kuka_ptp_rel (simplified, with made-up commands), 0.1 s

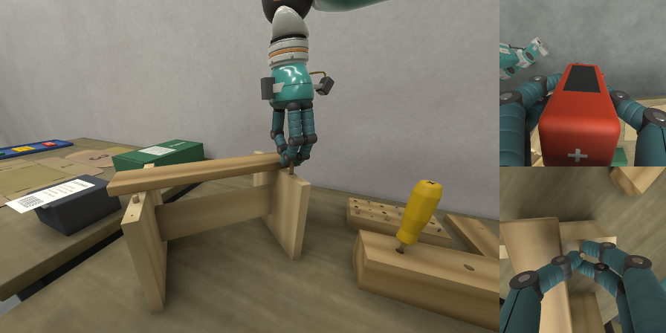R joints 99 37 -80 78 97 -91 -141, 504 -71 962, -6 -8 -99, -93 -37 9, 0, tips 0 -9 144, 12 7 146, -12 0 144. L joints 100 142 -74 119 -65 106 59, 167 527 1134, -2 1 -100, 54 84 -1, 35, tips 0 25 144, 12 -27 146, -12 -27 146. Torso joints 477. Base. Head 0 22. Camera 201 0 1068, 93 0 -38, 0 -100 0

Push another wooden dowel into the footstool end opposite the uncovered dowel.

R: PTP_REL {A1 -0.10, A2 -0.05, A3 -0.02, A4 -0.17, A5 -0.10, A6 0.07, A7 -0.14}
L: PTP_REL {A1 0.00, A2 -0.03, A3 0.05, A4 0.00, A5 0.02, A6 0.02, A7 0.05}
L: GRIP(19.9)
